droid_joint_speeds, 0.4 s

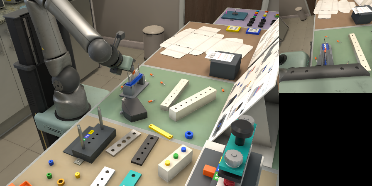R joints -3 -12 -17 136 45 76 57, 309 85 115, 1 75 -66, 100 -2 0, 6. Torso joints 352. Camera 824 -751 623, -42 73 -54, 88 46 -6

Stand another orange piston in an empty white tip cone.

[0.00, -0.01, 0.00, 0.02, 0.01, -0.03, -0.03, 1.00, 0.000]
